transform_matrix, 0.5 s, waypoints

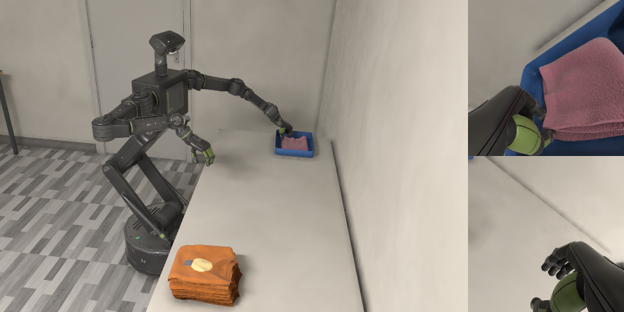R 418 -289 954, 10 2 -100, 98 19 10, 44, tips 15 17 124, 21 76 125, 4 77 125, -12 77 121, -28 79 109. L 588 435 801, -5 13 -99, -75 -65 -5, 0, tips 15 -39 123, 16 -57 124, 7 -45 63, -10 -43 56, -22 -42 51. Base. Camera 1156 -1681 1827, -34 81 -47, 91 41 4
right matrix: -0.192 0.977 0.096 0.418 0.981 0.191 0.018 -0.289 -0.001 0.098 -0.995 0.954; gripper: 0.044; thumb: 0.015 0.017 0.124; index: 0.021 0.076 0.125; middle: 0.004 0.077 0.125; ring: -0.012 0.077 0.121; little: -0.028 0.079 0.109
left matrix: 0.655 -0.754 -0.047 0.588 -0.745 -0.655 0.132 0.435 -0.130 -0.051 -0.990 0.801; gripper: 0.000; thumb: 0.015 -0.039 0.123; index: 0.016 -0.057 0.124; middle: 0.007 -0.045 0.063; ring: -0.010 -0.043 0.056; little: -0.022 -0.042 0.051
base: 0.000 0.000 0.000

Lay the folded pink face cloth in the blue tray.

right matrix: -0.192 0.977 0.096 0.418 0.981 0.191 0.018 -0.288 -0.001 0.098 -0.995 0.954; thumb: 0.015 0.018 0.124; middle: 0.004 0.076 0.125; little: -0.027 0.079 0.109
left matrix: 0.660 -0.749 -0.058 0.588 -0.739 -0.661 0.131 0.435 -0.137 -0.044 -0.990 0.804; thumb: 0.015 -0.040 0.123; index: 0.016 -0.056 0.125; middle: 0.007 -0.044 0.066; ring: -0.010 -0.042 0.058; little: -0.021 -0.041 0.053
